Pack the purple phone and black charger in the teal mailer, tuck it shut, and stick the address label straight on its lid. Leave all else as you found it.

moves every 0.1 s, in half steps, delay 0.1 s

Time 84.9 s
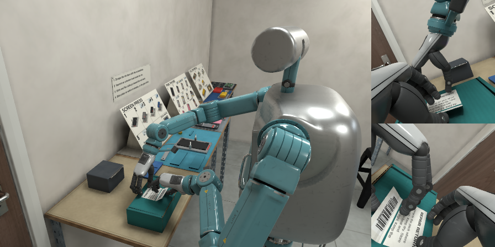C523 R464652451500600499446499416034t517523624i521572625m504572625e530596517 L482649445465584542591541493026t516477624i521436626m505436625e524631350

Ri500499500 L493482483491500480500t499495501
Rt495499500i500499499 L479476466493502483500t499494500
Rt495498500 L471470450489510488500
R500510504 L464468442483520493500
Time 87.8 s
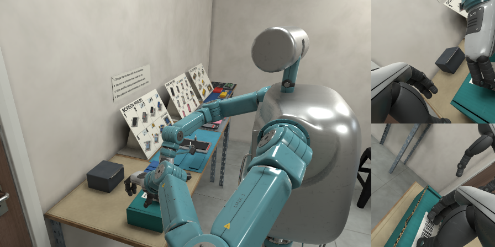C523 R483653445499600500461499408036t515521625i521572625m504572625e535598524 L465635416480597517573526437049t515486624i521421626m504421625e512594322

R500490500
R498470505
R497448524498504501500
R497440549495508503500
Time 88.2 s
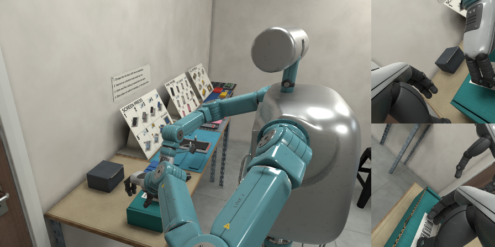C523 R483651445500600500461500408036t515522625i521572625m504573626e534597525 L465635416480597517573526437049t515486624i521421626m504421625e512594322

R497448574490510503500
R498460590490512503500e546482573
R499466594489514506500e552482572
R498466592489512506500
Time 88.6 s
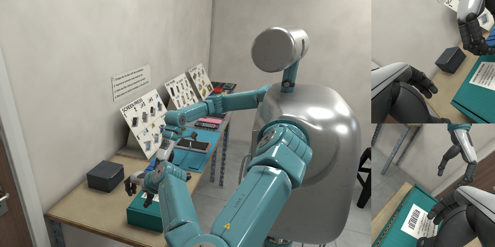C523 R483639459497600494454494411036t515522625i521572625m504573626e541593537 L465635416480597517573526437049t515486624i521421626m504421625e512594322

R499472578491510505500
R499480557495508503500
R500490530
R501498511499502498500
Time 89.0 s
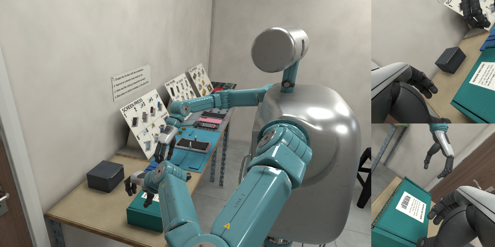C523 R482633475492599489448486416036t515522625i521572625m504573626e551590548 L465635416480597517573526437049t515486624i521421626m504421625e512594322

hold
R498500501
hold
hold
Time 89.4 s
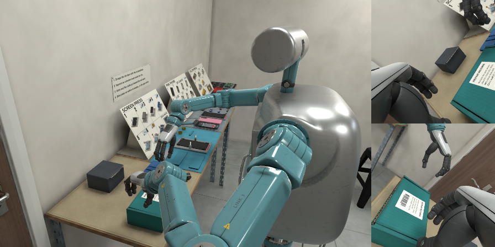C523 R482633477493599488447486416036t515522625i521572625m504573626e552590549 L465635416480597517573526437049t515486624i521421626m504421625e512594322

hold
hold
hold
hold
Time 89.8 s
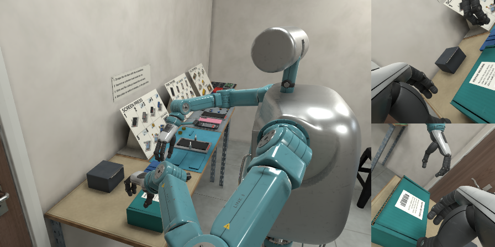C523 R482633477493599488447486416036t515522625i521572625m504573626e552590549 L465635416480597517573526437049t515486624i521421626m504421625e512595322

hold
hold
hold
hold
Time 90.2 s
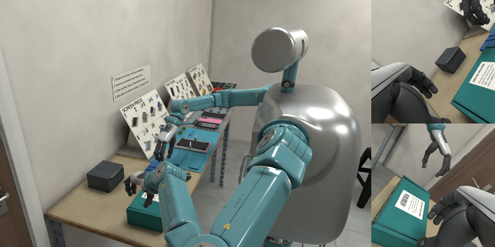C523 R482633477493599488447486416036t515522625i521572625m504573626e552590549 L465635416480597517573526437049t515486624i521421626m504421625e512595322

done
